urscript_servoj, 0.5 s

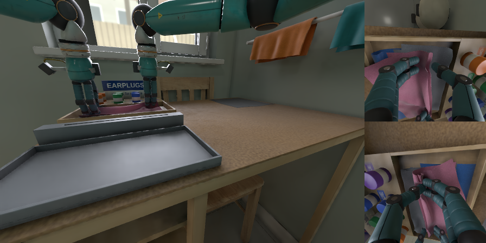R joints 117 43 -75 75 -96 84 56, 642 -62 45, 19 1 -98, -98 -2 -19, 0, tips 0 -7 144, 12 3 146, -12 1 146. L joints 115 52 -77 84 -97 81 60, 632 114 36, 21 1 -98, 98 2 21, 24, tips 0 21 145, 12 -20 146, -12 -20 146. Torso joints 339. Base. Head -19 19. Camera 178 -30 122, 90 -31 -32, -32 -95 0
servoj([2.0395, 0.7490, -1.3090, 1.3021, -1.6818, 1.4637, 0.9859]) # right
rq_move(255) # right
set_thumb([0.000, -0.007, 0.144]) # right
set_index([0.012, 0.003, 0.146]) # right
set_middle([-0.012, 0.001, 0.146]) # right
servoj([2.0103, 0.9022, -1.3461, 1.4679, -1.6966, 1.4199, 1.0542]) # left
rq_move(206) # left
set_thumb([0.000, 0.021, 0.145]) # left
set_index([0.012, -0.020, 0.146]) # left
set_middle([-0.012, -0.020, 0.146]) # left
set_torso([0.339])
set_base([0.000, 0.000, 0.0000])
set_head([-0.3287, 0.3308])

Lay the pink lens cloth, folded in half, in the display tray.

set_thumb([0.000, 0.009, 0.136]) # right
set_index([0.012, -0.010, 0.139]) # right
set_middle([-0.012, -0.012, 0.139]) # right
servoj([2.0096, 0.8949, -1.3453, 1.4451, -1.7017, 1.4117, 1.0400]) # left
set_thumb([0.000, 0.022, 0.145]) # left
set_head([-0.3268, 0.3311])
